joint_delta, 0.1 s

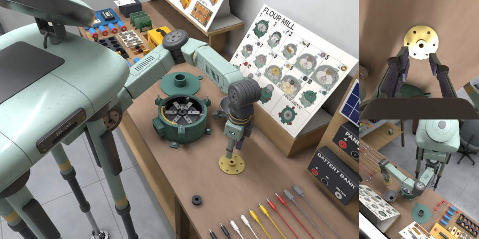R joints 11 106 79 109 70 95 147, 393 -415 875, 0 1 -100, -100 -2 0, 40. Torso joints 552. Base. Camera -224 -598 1651, 59 38 -71, 53 -85 0

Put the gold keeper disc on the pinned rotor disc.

R512487519501522482499500
